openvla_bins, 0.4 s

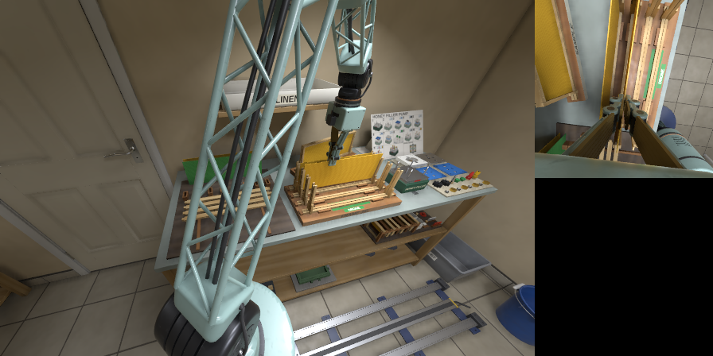R 287 -78 795, -1 80 60, 25 59 -77, 2. Base. Head -106 37. Camera 629, 0 -80 -60

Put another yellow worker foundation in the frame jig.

128 143 140 128 128 128 0 128 128 128 128 128
